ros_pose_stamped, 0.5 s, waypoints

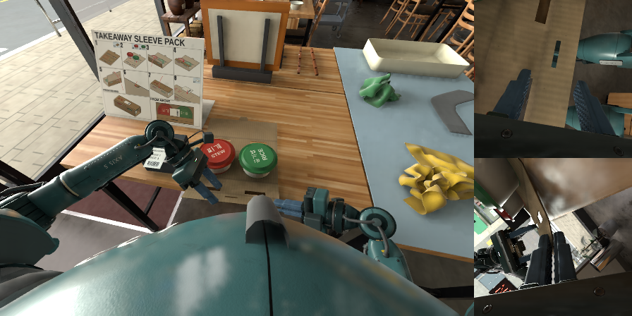R 324 -80 34, 28 87 -41, -49 -24 -84, 5. L 339 96 43, -28 -62 -74, -93 -1 36, 51. Base. Head 7 52. Camera 104 8 507, 61 7 -79, 11 -99 0
right_pose: {position: {x: 0.3235, y: -0.0796, z: 0.0340}, orientation: {x: -0.788, y: 0.295, z: 0.025, w: 0.540}}
right_gripper: {position: 0.0050}
left_pose: {position: {x: 0.3395, y: 0.0958, z: 0.0431}, orientation: {x: 0.701, y: -0.613, z: 0.107, w: 0.348}}
left_gripper: {position: 0.0513}
base: {forward: 0.0000, left: 0.0000, turn_left: 0.000}
head: {pan: 0.114, tilt: 0.908}

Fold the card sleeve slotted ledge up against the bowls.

right_pose: {position: {x: 0.3245, y: -0.0790, z: 0.0366}, orientation: {x: -0.784, y: 0.302, z: 0.034, w: 0.540}}
right_gripper: {position: 0.0003}
left_pose: {position: {x: 0.3393, y: 0.0904, z: 0.0633}, orientation: {x: 0.701, y: -0.606, z: 0.160, w: 0.340}}
base: {forward: 0.0000, left: 0.0001, turn_left: 0.000}
